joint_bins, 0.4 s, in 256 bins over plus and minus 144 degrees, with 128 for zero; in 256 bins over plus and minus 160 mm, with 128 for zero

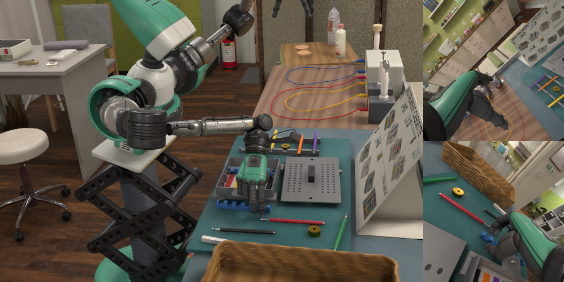R joints 122 47 -115 107 66 -110 137, 531 -298 32, 3 -17 -98, 14 -97 17, 26, tips 15 26 124, 24 67 125, 7 68 125, -10 40 66, -21 39 60. L joints 139 55 -67 91 89 -111 35, 480 280 410, 0 0 -100, -100 0 0, 96, tips 15 12 123, 21 -106 124, 4 -106 125, -13 -107 122, -28 -104 102. Torso joints 149. Base. Camera 893 -1366 765, -37 82 -43, 92 38 -8

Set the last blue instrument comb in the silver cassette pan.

128 129 129 128 130 128 128 69 128 128 128 128 128 128 128 128 128 128 128 128 128 128 128 128 128 128 128 128 128 128 255 128 128 128 128 128 128 128 128 128 128 128 128 128 128 128 128 128 128 128
